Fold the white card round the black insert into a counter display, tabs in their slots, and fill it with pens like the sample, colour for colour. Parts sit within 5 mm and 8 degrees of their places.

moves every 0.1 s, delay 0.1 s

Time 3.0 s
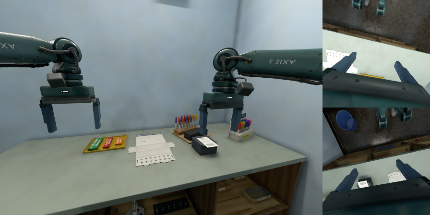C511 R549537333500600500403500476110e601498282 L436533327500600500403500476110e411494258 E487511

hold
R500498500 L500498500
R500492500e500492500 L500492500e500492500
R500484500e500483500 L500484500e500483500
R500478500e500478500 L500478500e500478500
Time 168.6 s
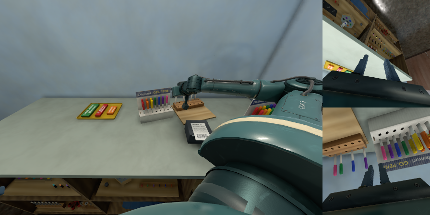C535 R523578397474561575405498468018e603536318 L385591274479591537414500450046e381523182 E460536

R545496524e509488484
R545497525
R545497526501500499500
R543498526501500499503
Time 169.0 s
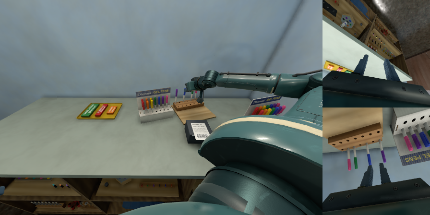C535 R543576407474561575405498468020e607529311 L385591274479591537414500450046e381523182 E460536

R537501529500500499500
R529506531
R516511527
R505512521
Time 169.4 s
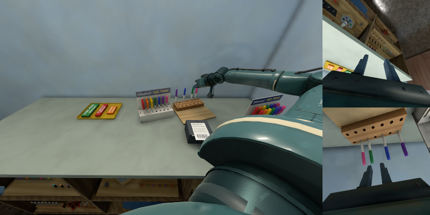C535 R559577420475561575405500468023e606529312 L385591274479590537414500450046e381523182 E460536

R499507512
hold
R500500500
hold
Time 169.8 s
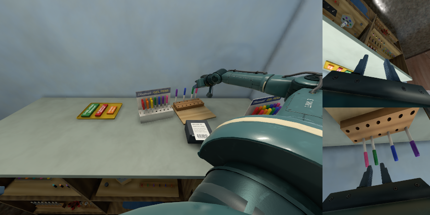C535 R560580426475561575405500468023e604534316 L385591274479591537414500449046e381523182 E460536

R500501501
R498504505
R496508510
R495510513
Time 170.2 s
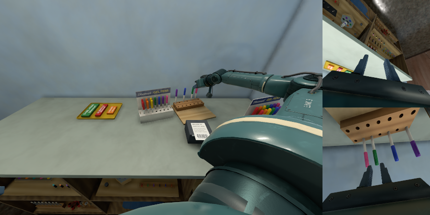C535 R560581427475561575405500468023e603535317 L385591274479591537414500449046e381523182 E460536

R495511514
R495510513501499500500
R496509512
R498505507500500500500
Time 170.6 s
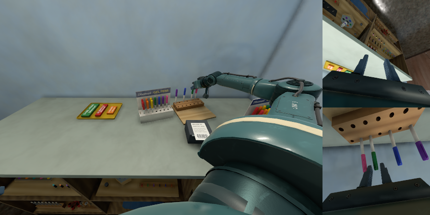C535 R558585433474561575405500468023e600540322 L385591274479591537414500450046e381523182 E460536

hold
hold
R500500500500500500487
hold
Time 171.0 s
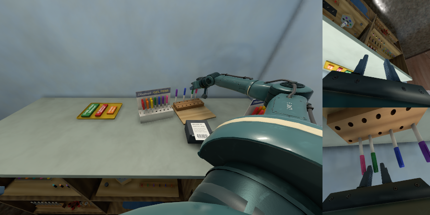C535 R557587435474561575405500468023e598542323 L385591274479591537414500450046e381523182 E460536

hold
hold
R500500500500500500497
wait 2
R499490499
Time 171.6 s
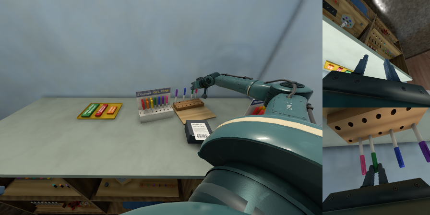C535 R557587435474561575405500468012e598542324 L385591274479591537414500450046e381523182 E460536

R499479499
R499470499
R499468498
R498470493
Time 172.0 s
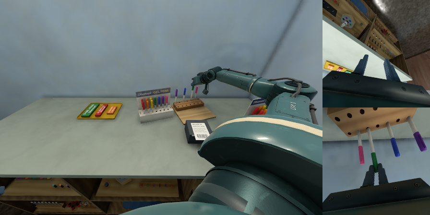C535 R557577434474560575405500468012e599541323 L385591274479591537414500449046e381523182 E460536

R496474485
R491480475
R484485468
R475491465499500501500
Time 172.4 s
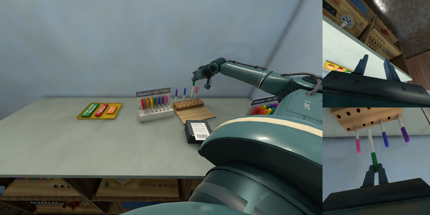C535 R554567426475560576405500468012e602536319 L385591274479591537414500449046e381523182 E460536

R468495465
R464497465499501501500
R463497465e501502499
R462498468
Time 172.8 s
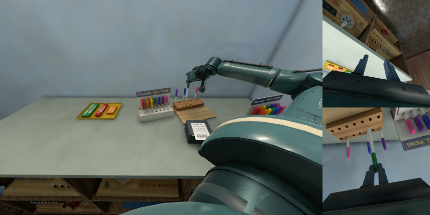C535 R540564410475561575405499469012e606531314 L385591274479591537414500449046e381523182 E460536

R460499472
R459501477
R458502481
R458503486
